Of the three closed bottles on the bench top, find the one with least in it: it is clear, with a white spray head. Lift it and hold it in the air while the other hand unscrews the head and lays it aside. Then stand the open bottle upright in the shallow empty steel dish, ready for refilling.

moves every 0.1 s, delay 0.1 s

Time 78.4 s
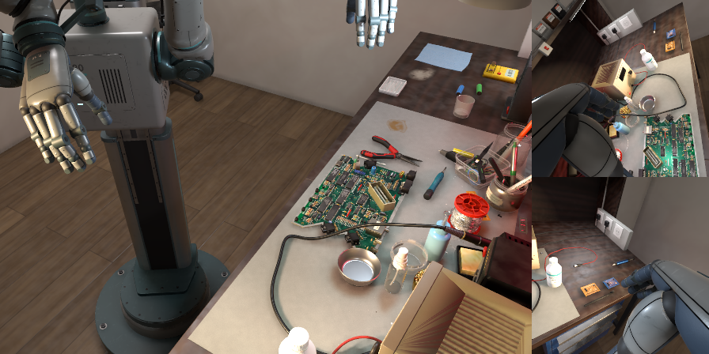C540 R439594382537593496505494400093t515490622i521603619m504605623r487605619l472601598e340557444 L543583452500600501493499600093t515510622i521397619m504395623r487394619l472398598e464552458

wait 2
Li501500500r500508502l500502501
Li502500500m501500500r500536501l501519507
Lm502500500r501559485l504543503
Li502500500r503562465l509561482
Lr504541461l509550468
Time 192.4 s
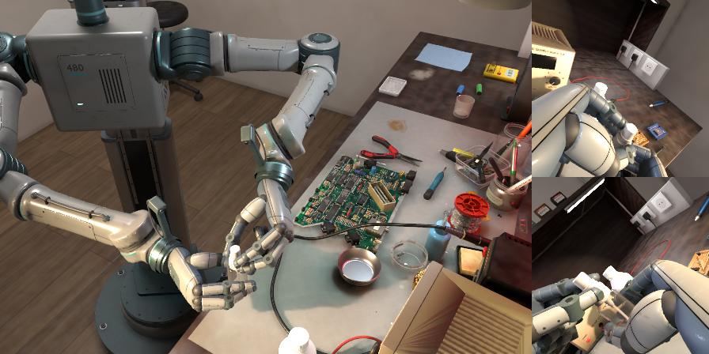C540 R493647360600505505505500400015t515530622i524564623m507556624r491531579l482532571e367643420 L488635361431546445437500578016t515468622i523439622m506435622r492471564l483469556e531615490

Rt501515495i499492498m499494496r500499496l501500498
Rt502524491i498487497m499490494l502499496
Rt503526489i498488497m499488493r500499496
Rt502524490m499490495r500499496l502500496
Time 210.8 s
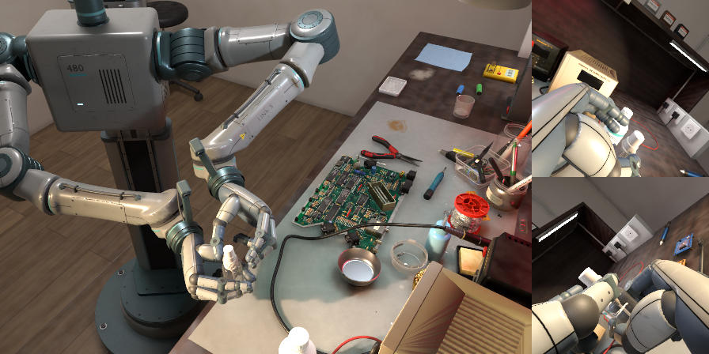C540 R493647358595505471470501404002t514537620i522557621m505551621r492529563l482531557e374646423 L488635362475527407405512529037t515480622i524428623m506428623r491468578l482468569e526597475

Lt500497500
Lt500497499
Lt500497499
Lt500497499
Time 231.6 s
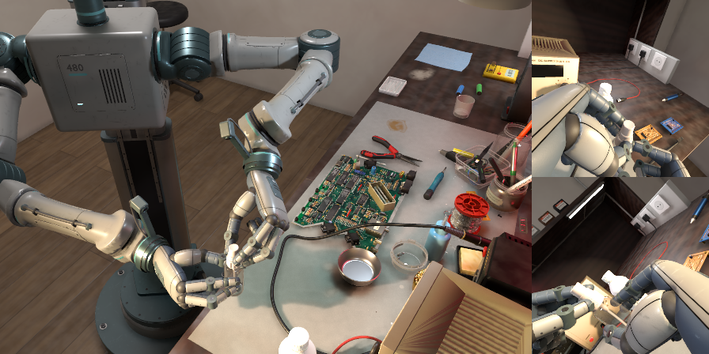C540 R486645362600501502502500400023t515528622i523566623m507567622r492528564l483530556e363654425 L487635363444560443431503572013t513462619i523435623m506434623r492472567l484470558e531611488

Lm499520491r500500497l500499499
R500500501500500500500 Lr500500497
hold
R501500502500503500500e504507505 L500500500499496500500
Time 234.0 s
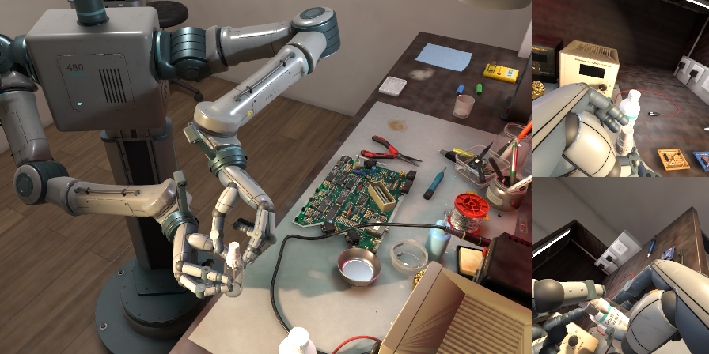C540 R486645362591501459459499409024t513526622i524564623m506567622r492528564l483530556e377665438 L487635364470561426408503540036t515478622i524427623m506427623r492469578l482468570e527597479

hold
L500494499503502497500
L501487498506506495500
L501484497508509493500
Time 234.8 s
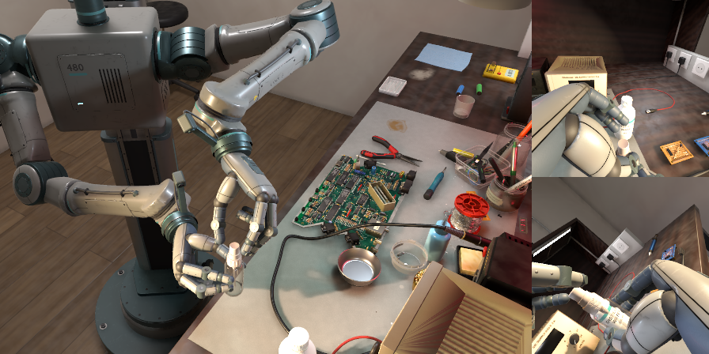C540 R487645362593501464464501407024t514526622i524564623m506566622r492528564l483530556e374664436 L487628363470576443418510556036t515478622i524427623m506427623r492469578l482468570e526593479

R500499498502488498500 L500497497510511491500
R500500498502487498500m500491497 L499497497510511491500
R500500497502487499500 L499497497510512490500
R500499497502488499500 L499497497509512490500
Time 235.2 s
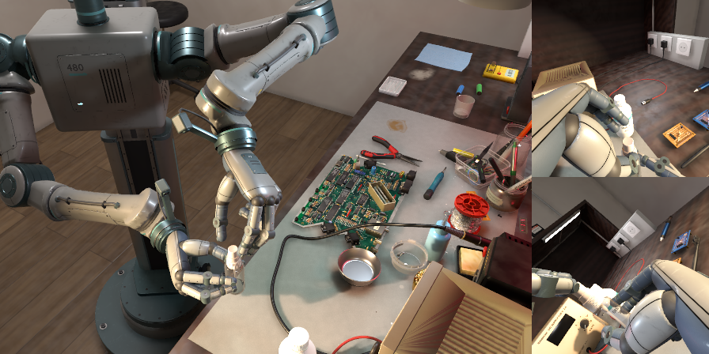C540 R487645362598500483483504402024t516526622i523565623m506566622r492528564l483530556e368661431 L487627362473588460431511571036t515478622i524427623m506427623r492469578l482468570e524588476

R500499498502488499500t505535485i498481495 L500498498509512491500
R500500498502487499500 L500498498510511491500
R500500497501488499500 L499498497510511490500
R499500498501493499500 L498498497510511491500
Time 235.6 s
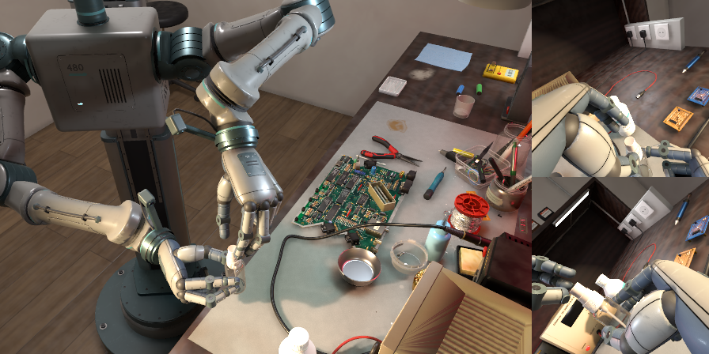C540 R487645362600498501501507400024t515526622i525564623m506566622r492528564l483530556e363654425 L488626361482596477446510584036t515478622i524427623m506427623r492469578l482468570e520582472

L499497497509511491500
L499497498508511491500
L499498498508510492500
L499499498508508493500
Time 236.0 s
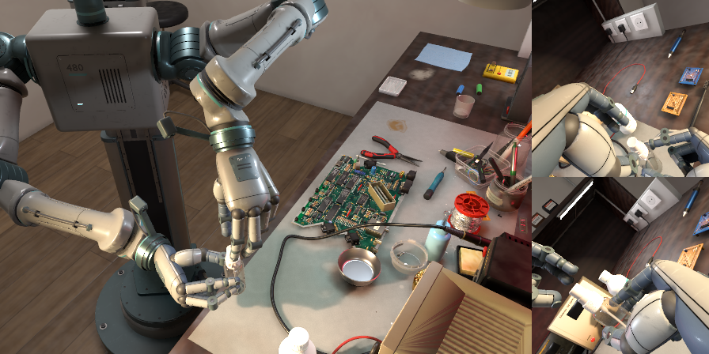C540 R487645362600497505505508400024t515526622i525564623m506566622r492528564l483530556e363653424 L487626361491599491460505591036t515478622i524427623m506427623r492469578l482468570e516578469

L499499498506507494500
L500499499503504497500
L500500500501501499500
hold
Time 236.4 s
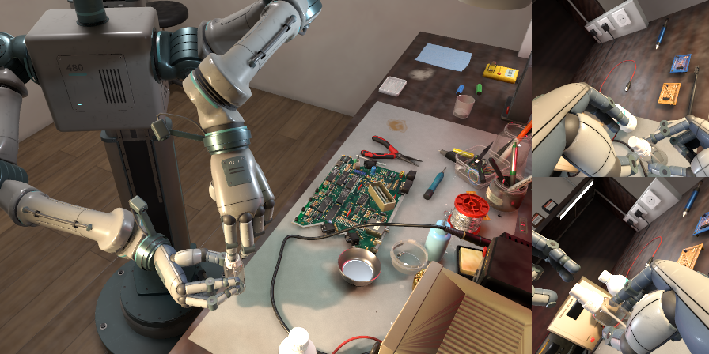C540 R487645362600498505505508400024t515526622i525564623m506566622r492528564l483530556e363653424 L487625360499600500469500595036t515478622i524427623m506427623r492469578l482468570e513576466

hold
hold
Lt500503500i499495500m500503499
Lt500513502i497485500m499512495
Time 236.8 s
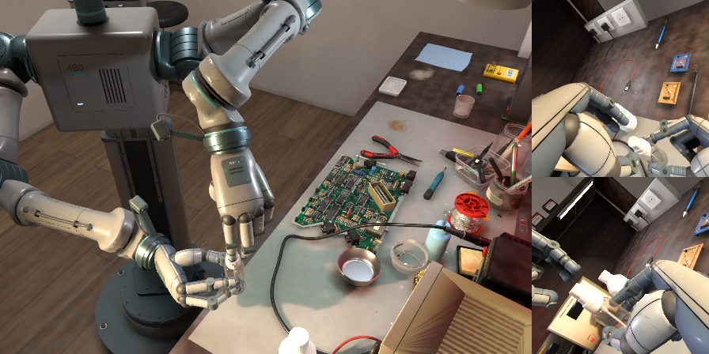C540 R487645362600498505505508400024t515526622i525564623m506566622r492528564l483530556e363653424 L487626360500600500469500595036t515478622i524427623m506427623r492469578l482468570e513575466

Lt500524501i495476498m499525484
Lt500526500i494475496m500532468
Lt500521498i494483496m501525470
Li496491497m501511485
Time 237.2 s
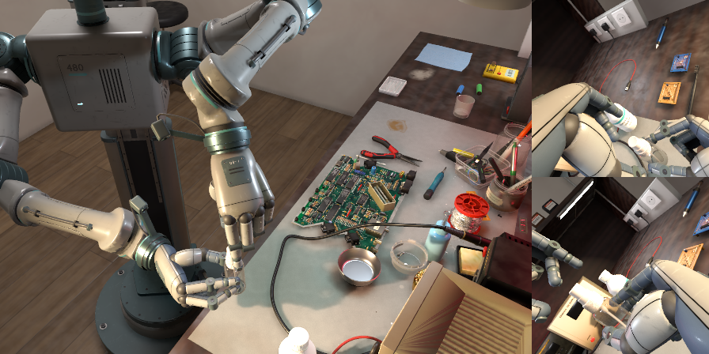C540 R487645362600498505505508400024t515526622i525564623m506566622r492528564l483530556e363653424 L487626360500600500469500595057t515502624i519402621m505456601r492469578l482468570e513575466

Lm501504493
Lm500501496
Lt500495500i499505502
R500500499498500500500 Lt500488500i499511503
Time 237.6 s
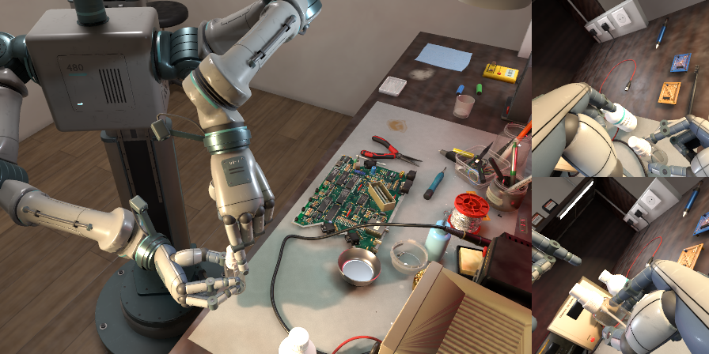C540 R487645362600498505505508400024t515526622i525564623m506566622r492528564l483530556e363653424 L487626360500600500469500595065t515510622i516397619m506463589r492469578l482468570e513575466

R500500499497500500500 Li500511503
R501500499497500500500 L501502501498499504500t500489500i500511503
R501500499497500499500 L502504502495497508500t500488500i500512502
R501500500497500499500t506535484 L503505502494496511500t500489500i500512501
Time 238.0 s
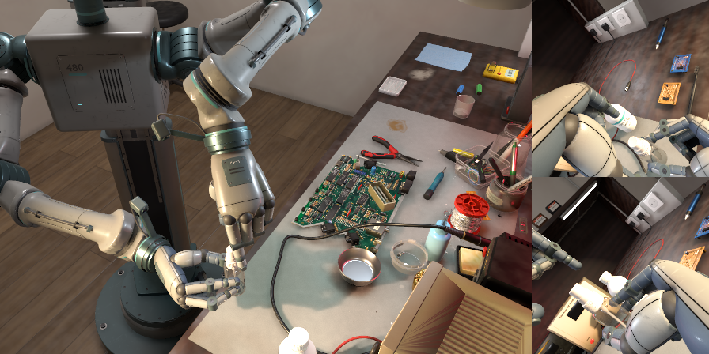C540 R487645361600498505505504400024t515526622i525564623m506566622r492528564l483530556e363654425 L487626360498600499468500595047t515498622i515408622m506463587r492469578l482468570e514576466

R500500500497500499500 L502505502494496511500t500491500i500512501
L501505502494496512500t500494500i500510500
L501505502493496512500t500496500i500504500
L501506502493496511500t500495500i499500500
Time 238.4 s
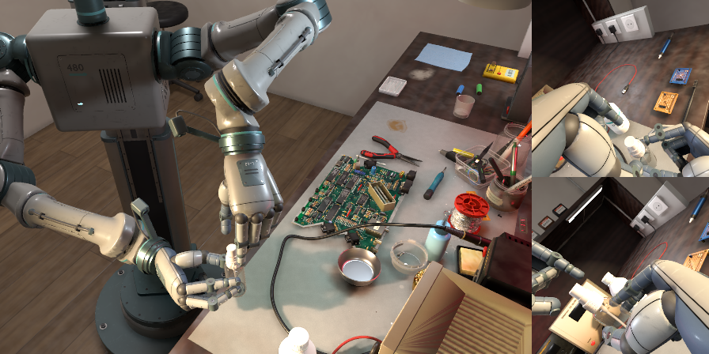C540 R487645361600497505505500400024t515526622i525564623m506566622r492528564l483530556e365656427 L487628361481598489462503593029t515487622i515422623m506463587r492469578l482468570e520583471

L502505502494496511500t500494500i500502500
L502505502494496511500t501497499i501510499m500501499r500500499
L501506502494496511500t500499500i500499500m500501500
L501507502493496511500t500498500i500499500
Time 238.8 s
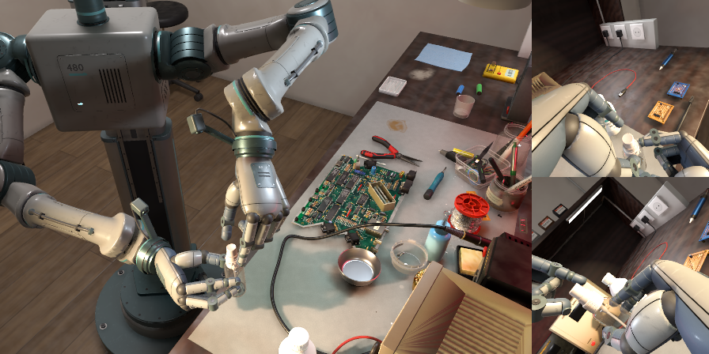C540 R487645361600497505505500400024t515526622i525564623m506566622r492528564l483530556e365656427 L487630361464590477455505589019t515480622i516429623m506464586r492469578l482468570e526593477

L501508502493496510500t500493498i500506499m500500499r500500498
L501510502493497508500t500498500i499500500m500499500r499500500
L501511501494497507500i500499500
L501510501495497506500m500500501
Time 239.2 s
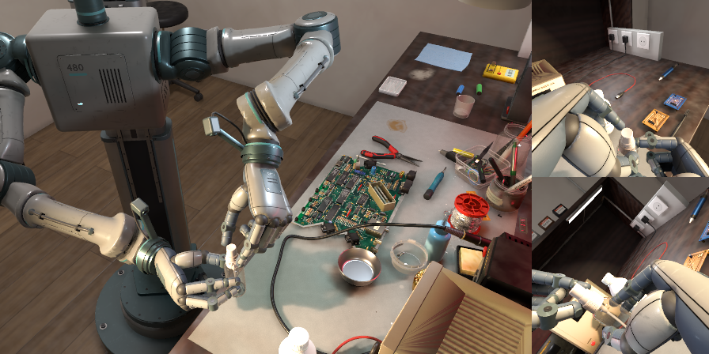C540 R487645361600497505505500400024t515526622i525564623m506566622r492528564l483530556e365656427 L487633362453581466450507586015t515477621i515429623m506464586r491469578l482468570e529602482

L501508501495498505500i500498500
L500505501r501500500
hold
hold
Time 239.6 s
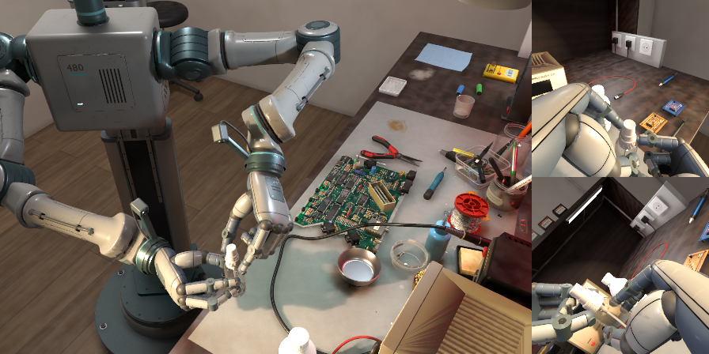C540 R487645361600497505505500400024t515526622i525564623m506566622r492528564l483530556e365656427 L487636362449576461448508585019t515479622i515426623m506464587r491469578l482468570e530605484

Rt507538481i496480494m500490496 L499499500t500495500i500506500
Rt508540480i496479494m500489496 L498498500
Lt500495500i500507500
Rt507538481i497477493 Lt500496500i500507499
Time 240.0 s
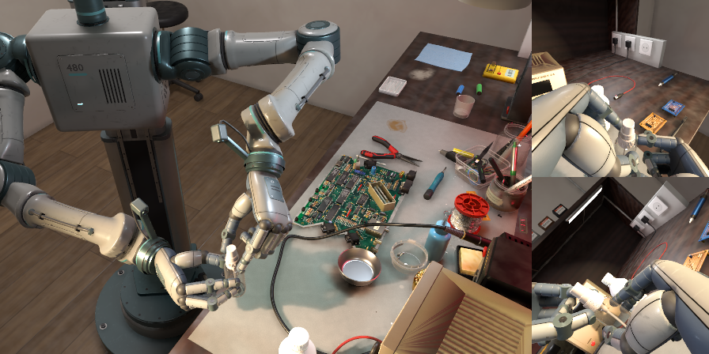C540 R487645361600497505505500400024t516527622i524565623m507566622r492528564l483530556e365656427 L487636362449576461448508585012t515475622i515431623m506464587r492469578l482468570e530605484

Lt500496500i500502500
Lt500496500
Lt500495500i500499500
Lt500495500
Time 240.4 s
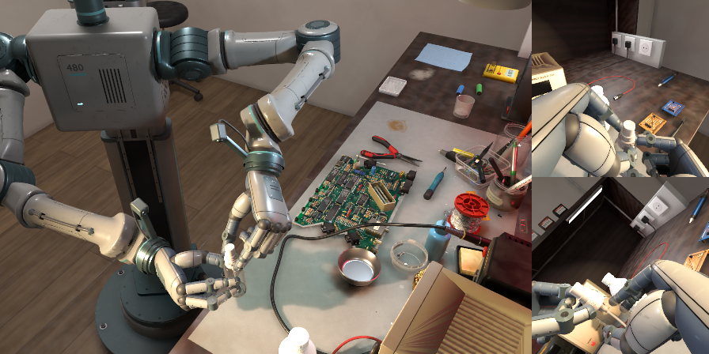C540 R487645361600497505505500400024t516527622i526565623m507567622r492528564l483530556e365656427 L487635362449576461448508585008t515471622i515433623m506464587r492469578l482468570e530605484

Lt500495500
Lt500500499i500502500
Lt501489495i502515497m500501498r500501497l500500499
Lt502481492i504523494m500502496r500501496l501501496
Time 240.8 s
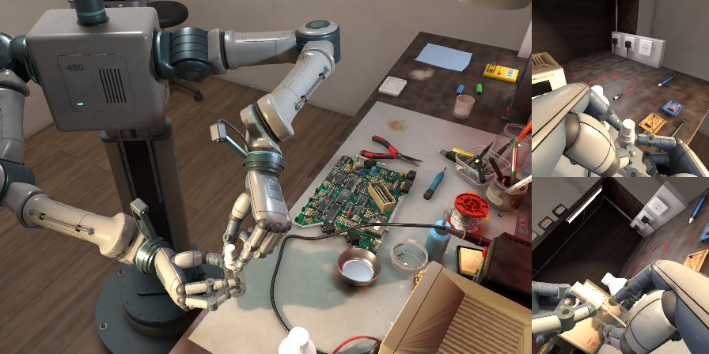C540 R487645361600497505505500400024t516527622i526565623m507567622r492528564l483530556e365656427 L487635362449577461448508585004t515468622i515432623m506464587r492469578l482468570e530605484

Lt502485495i503518496m500502496l502501496
Lt501484494m500502496r500501496l502500496
Lt502483494i502517496m500502496r500501496l502500496
Li502518495m501502496r500501496l501501496
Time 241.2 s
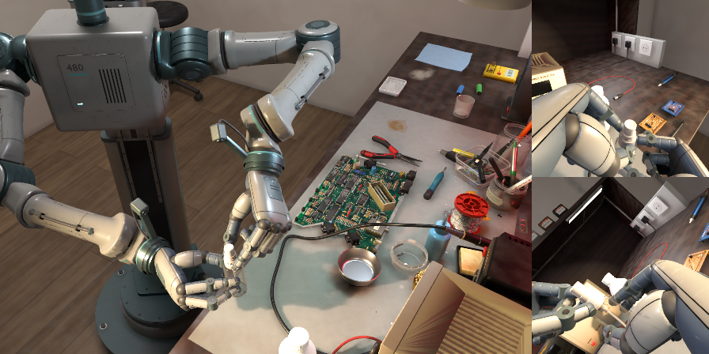C540 R487645361600497505505500400024t516527622i526565623m507567622r492528564l483530556e365656427 L487635362449577461448508585001t515467621i516435623m506466582r492470574l483469565e530605484

Lt502483493i502519495m501501496r500501496l501501496
Rm499487495 Lt502482493i503520495m501501496r500501496l500501496
Lt502481492m500501496r500501496
Li503521494m500501496r500501496l500500498
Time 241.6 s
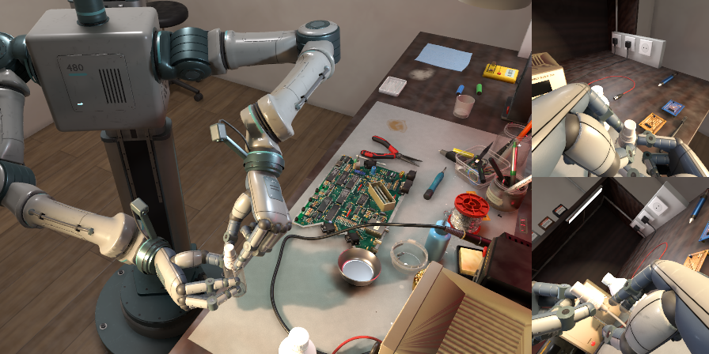C540 R487645361600497505505500400024t516527622i526565623m507567622r492528564l483530556e365656427 L487635362449577461448508585000t515467621i516435623m507468577r492471570l484470560e530605484

L499500500500499501500t503479491i503521494m500501496r500501496l500499498
L499499500503493503500t503478491i503522494r500500496
L499499500506487504500i504523493m500500497l500499499
L498499500507484505500t504476489i504525492r500500497
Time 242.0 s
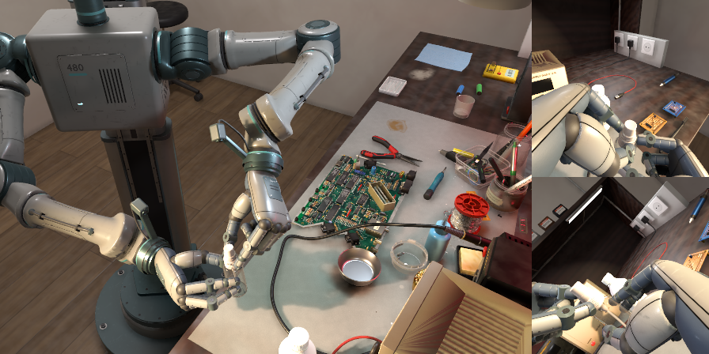C540 R487645361600497505505500400024t516527622i526565623m507567622r492528564l483530556e365656427 L487635362449576460444506582000t515467621i515435623m507469574r492472566l483469558e529604483

L498499500507484506500t506473487i505528490m500499498r500500497
L499499499507484507500t508470485i506532488m500499498
L499499499506484507500t510468483i507534486
L499499500503490504500
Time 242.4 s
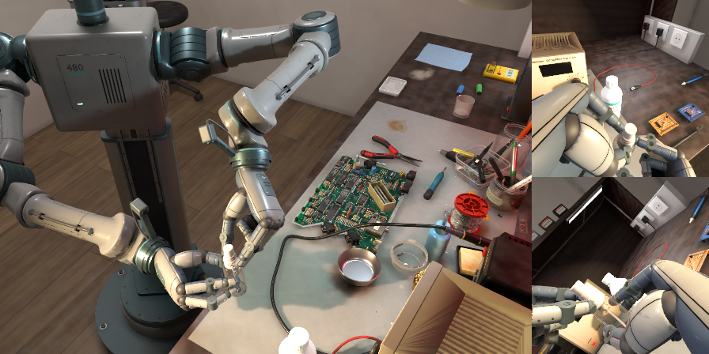C540 R487645361600497506506500400024t517527622i526566623m507567622r492528564l483530556e364656427 L486635362452576456424490564000t510466621i515436622m507468571r492472564l483469557e527596478

Rt506538481i494476492 L499500500501497501500t513468483m500500499
hold
L500500501
R501501499
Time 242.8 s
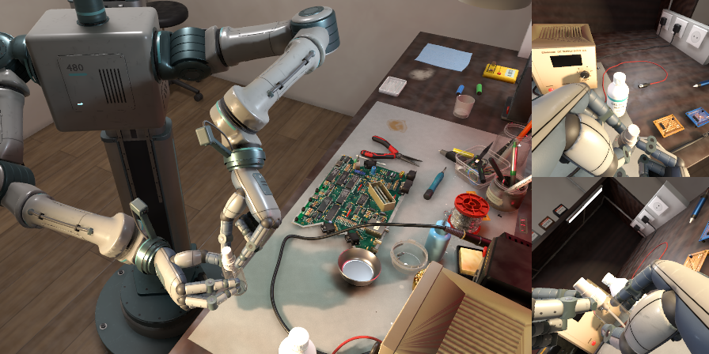C540 R487645361600496506506500400024t518527622i522566623m507566622r492528564l483530556e364656427 L486635361453576454421487560000t511465621i516437622m507468570r492472564l483469557e527595477

Rt505538481i499476493m499489495
hold
hold
Lt512469484
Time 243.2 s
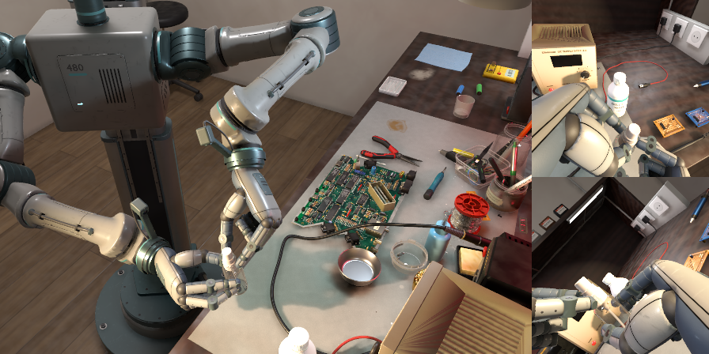C540 R487645361600496506506500400024t518527622i522566623m506566622r492528564l483530556e365656427 L486635362453576454421487560000t511465621i515436622m507468570r492472564l483469557e527595478

Rt504538481
hold
Lt513469483
hold
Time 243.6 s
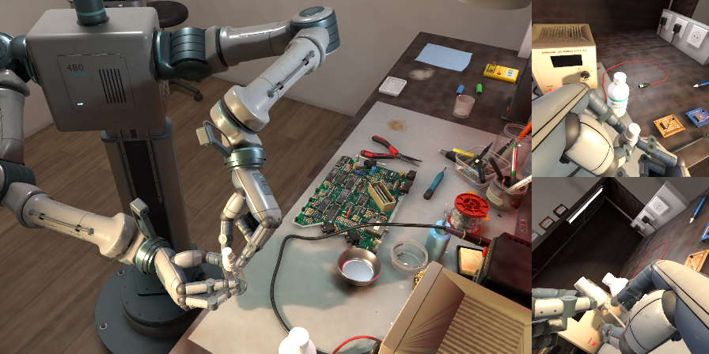C540 R487645361600496506506500400024t518527622i523566623m506566622r492528564l483530556e365656427 L486635362454576454421487560000t512465621i515436622m507468570r492472564l483469557e527595478

Rt503537482
Lt510476489i505526492
Rt502536483i498477493m500489496 Lt503491497i501509498r500500499
Lt499501500i500499500r500500499l500500499
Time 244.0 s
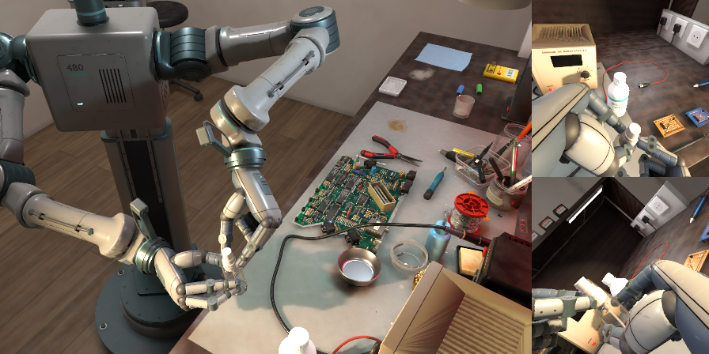C540 R487645361600496506506500400024t517528622i523566623m506566622r492528564l483530556e364656427 L486635362453576454421487560000t513465621i515436622m507468570r492472564l483469557e527595478

Rt503535484 Lt500503499i500496500r499500500l500500499
L500499500t501504499i500495500r499500500l500500501
Lt503511500i500491500m500499507r500499505l500500502
Rt504534484i496479494 Lt504511501i500491500r500499506l500500507
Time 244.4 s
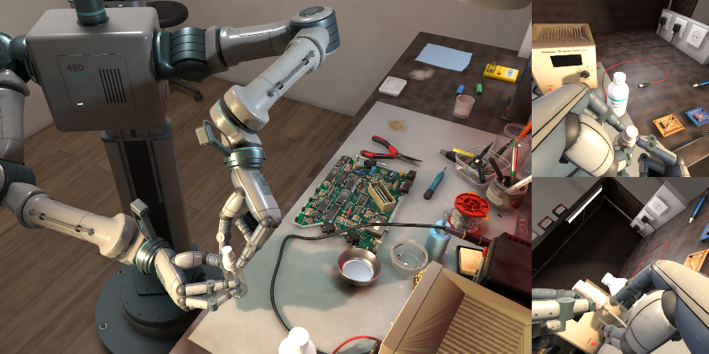C540 R487645361600497505505500400024t515528622i524566623m507567623r492528564l483530556e365656427 L486635362453576454421487560004t512469621i515432623m507468570r492472564l483469556e527595478

Lt503507501i500496500m499498512r500497507l500500508
Li500501500m499498507r499498509l500500510
Lt500499500m499498506l500499508
Rt506533485 Lm500498504
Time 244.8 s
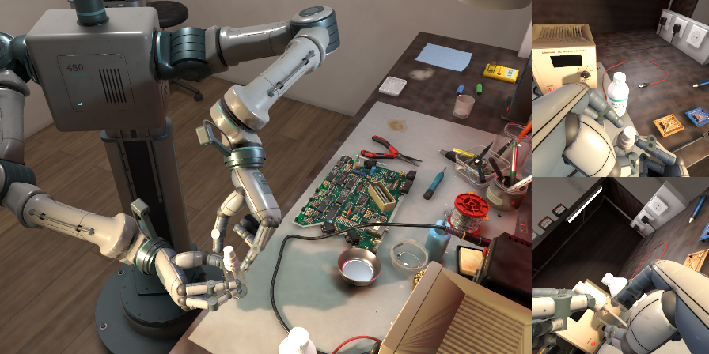C540 R487645361600497505505500400024t514528622i523566623m507568623r492528564l483530556e365656427 L486635362453576455421487560017t515478622i515426623m506466581r492469574l482469566e527595478

Lr500499502
L500500500500501500500m500499503l500499502
L500500500497506499500l500499502
L501501500494511498500m500499502
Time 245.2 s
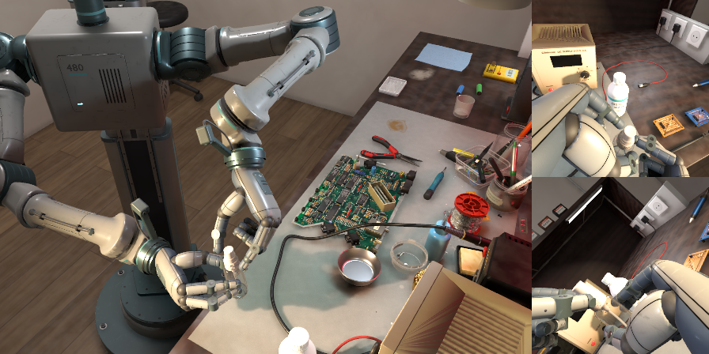C540 R487645361600497505505500400024t514528622i522567623m507568623r492528564l483530556e365656427 L486635362453576455422488561016t515477621i515428623m507464585r491468578l482468569e527597478

R500500500 L502501500493514497500
L502501500494514497500
L501501500494514497500
L500501500493515497500
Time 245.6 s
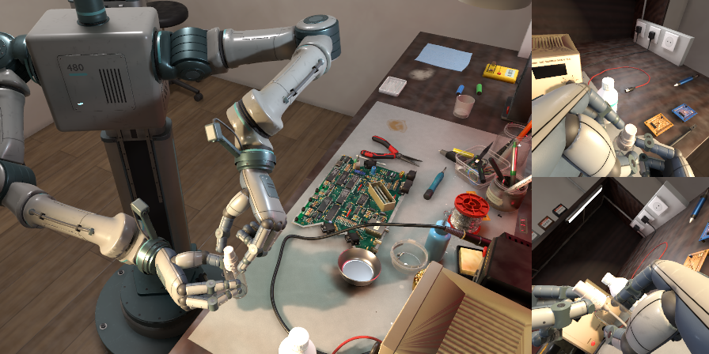C540 R487645361600497505505500400024t514528622i522567623m507568623r492528564l483530556e365656427 L486635362448574457434496575016t515477621i515428623m507463586r491468578l482468570e529602482

L501501500493515498500
L501501500494513498500
L501500500496508498500
hold
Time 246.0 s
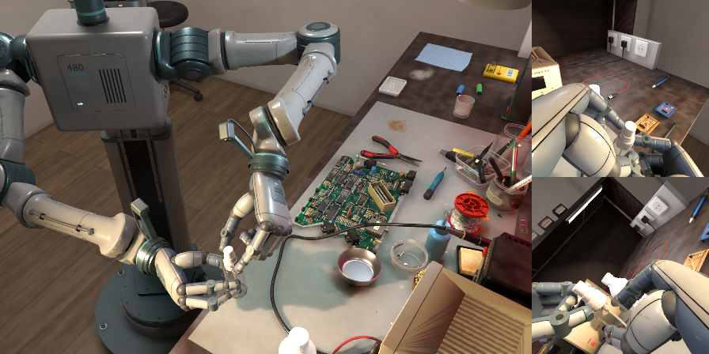C540 R487645361600497505505500400024t514528622i522567623m507568623r492528564l483530556e365656427 L487635362442572462451507587016t515477621i515428623m507463586r491468578l482468570e530607485

hold
hold
Rt507536482i498477493m498485493 L499501498501500496500t500496500i499503500
Rt507537481i498476493 L498502497502500492500
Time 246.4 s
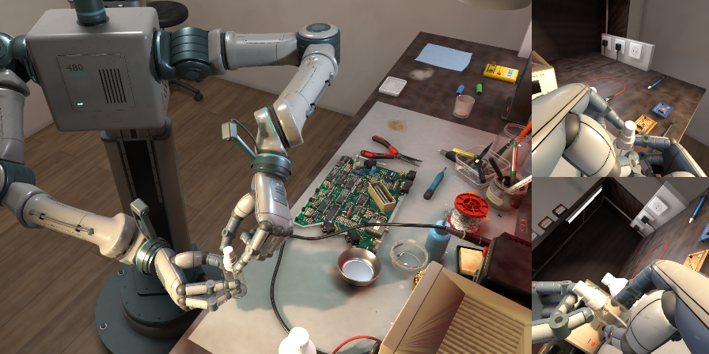C540 R487645361600497505505500400024t514528622i522567623m507568623r492528564l483530556e365656427 L487635362442572462454509588016t515477621i515428623m507463586r491468578l482468570e530607485

L498501497502499494500i500504500
Rm500486494 Lt500497501i500505500
Lt500497501i501505500
Lt500497500i501505499
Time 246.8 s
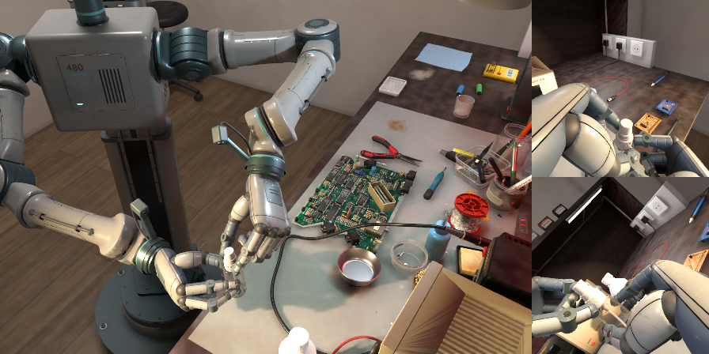C540 R487645361600497505505500400024t516528622i524567623m505567622r492528564l483530556e365656427 L486636361448577464454510588010t515473622i515431623m507463586r491468578l482468570e529604483

Lt500495500i500499500
Lt500495500i500499500
Li500497500
Lt501494498i501507499m500501500r500501499
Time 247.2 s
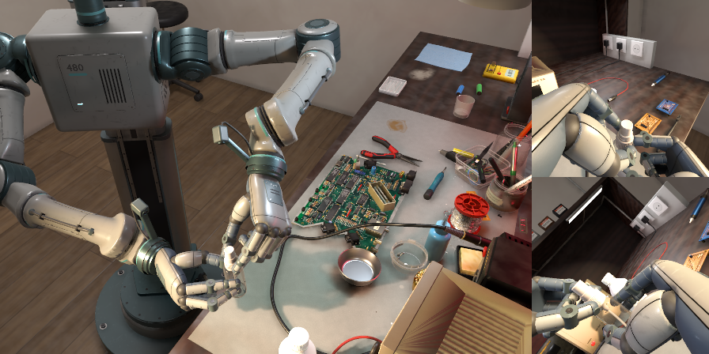C540 R487645361600497505505500400024t516528622i524567623m506567622r492528564l483530556e365656427 L486636361447577464454510588006t515468622i515432623m507463586r491468578l482468570e529604483

Lt502482492i503522495m500502497r500501496l501501498
Lt504470484i505533489m500502496l501501496
Lt504468482i506534487m500502496r500501496l502501496
Lt504467482i506535486m500502496r500501496l502501496
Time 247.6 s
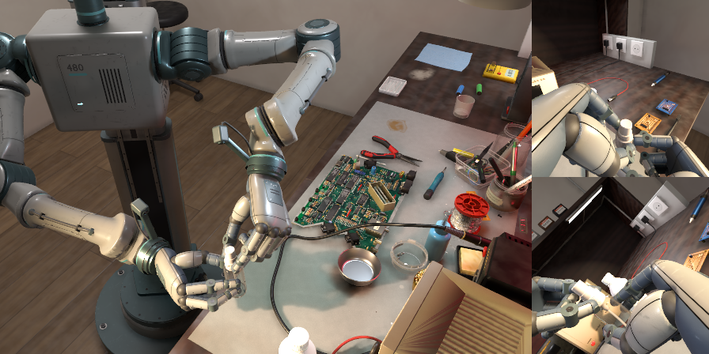C540 R487645361600497505505500400024t516528622i524567623m506567622r492528564l483530556e365656427 L486636361447577464454510588001t516466621i516434623m507465583r492469576l482469567e529604483

Lt504468483m500502496r500501496l501500496
Lm500501496r500501496l501501496
Lm500501496r500501496l501501496
Lm500501496r500501496l501500496
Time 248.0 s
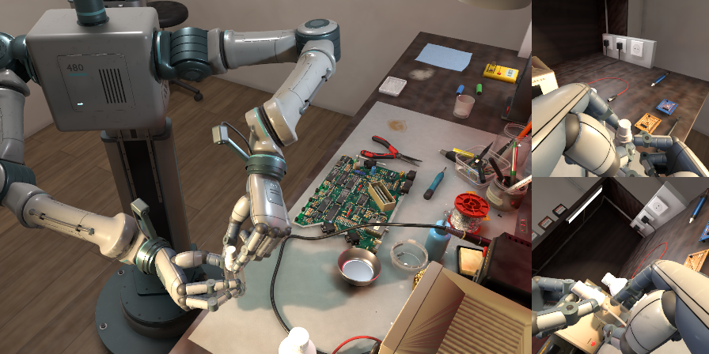C540 R487645361600497505505500400024t516528622i524567623m506567622r492528564l483530556e365656427 L486636361447577463454510588000t516466621i515435623m507467579r492470572l483469562e529604483

Lt502477490i504524493l500500498
Lt501492497i501508498m500500501r500500501l500500501
Lt500501500i500499500m500499503
Lt500503500i499497500
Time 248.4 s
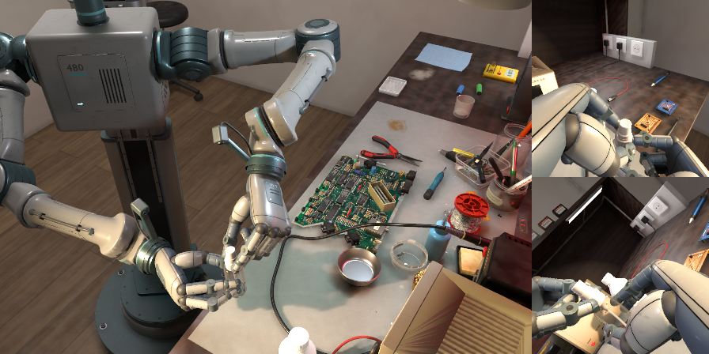C540 R487645361600497505505500400024t516528622i524567623m506567622r492528564l483530556e365656427 L486636361447577464454510588001t516467621i516433623m507468577r492471570l483470560e529604483

Rt504537482 Li500498500l500500502
hold
hold
Li500502500
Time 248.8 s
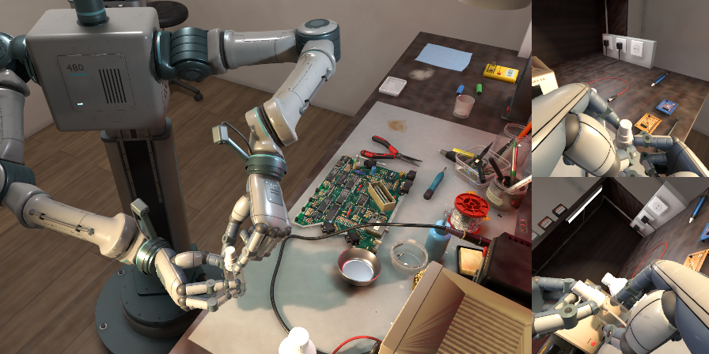C540 R487645361600497505505500400024t515528622i524567623m506567622r492528564l483530556e365656427 L486636361447577463454510588005t515469621i516431623m507467579r492471571l483470562e529604483

L500500501i500504500
hold
hold
hold
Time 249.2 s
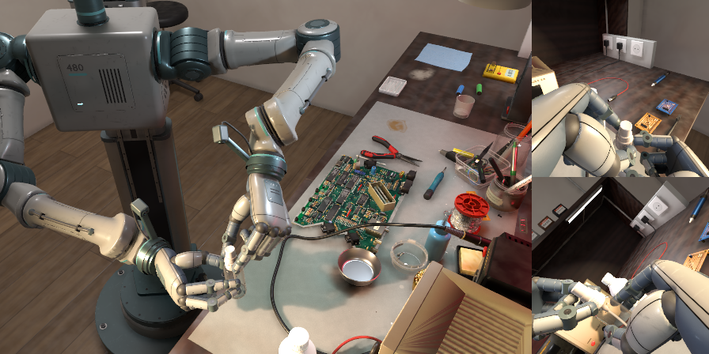C540 R487645361600497505505500400024t514528622i524566623m506568622r492528564l483530556e365656427 L486636361448577463454510588005t515470622i515433623m507467579r492471571l483470562e529604483

Li500503500
hold
Lt501499499
Rt508538481i497475493m499483494 Lt500496499i500506499m499497507r499498506l499498509
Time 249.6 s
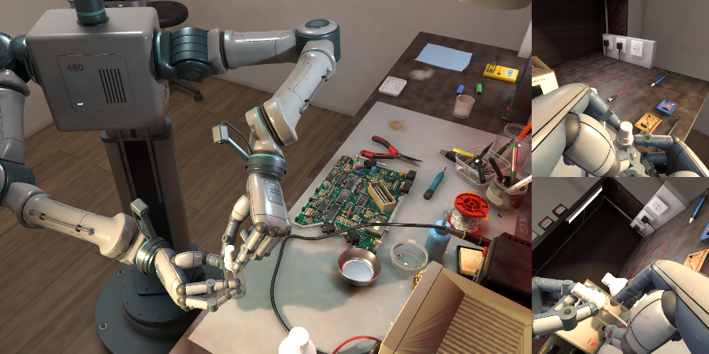C540 R487645361600497505505500400024t514528622i524566623m506568622r492528564l483530556e365656427 L486636361447577463454510588005t515470622i515434623m507467579r492471571l483470562e529604483

Rt508539480m499483493 L501500500t501485495i502516496m500498504r500499503l499498506
Rt508540479i496475492 Lt502475490i504526492m500500499r500500498l500499502
Lt503470486i505530489r500501496l501500496
Lt504469486m500502496r500501496
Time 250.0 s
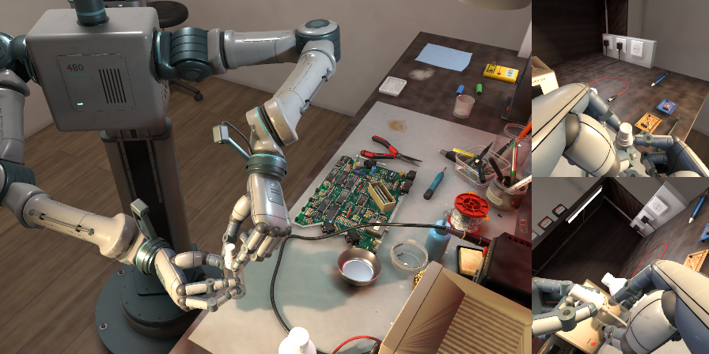C540 R487645361600497505505500400023t514528622i526565623m507567622r492528564l483530556e365656427 L486636361447577464454510588003t515469621i516437622m507465582r492470574l482469566e529604483

Lm500501496r500501496l502500496
Lt503475489i504526491m500501496r500501496l501500496
Lt503471486i504529488m500501496r500501496
Lt504468484i506533486m500501496r500501496l500500497
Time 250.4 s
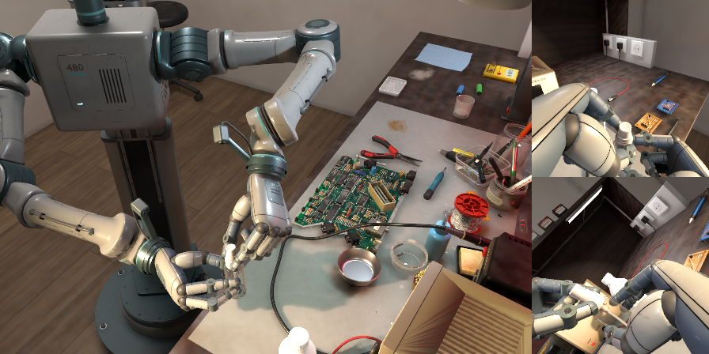C540 R487645361600497505505500400023t514528622i525565623m507567622r492528564l483530556e365656427 L486636361447577464454510588001t516468621i517437622m507467577r492471570l483469561e529604483

Rt509540479 Lt503475489i505526491m500501496r500501496l500500497
Lt501483494i502516496m500501496r500500496l500500497
Lm500500496r500500496
R500500500500501500500 L500500500501498501500
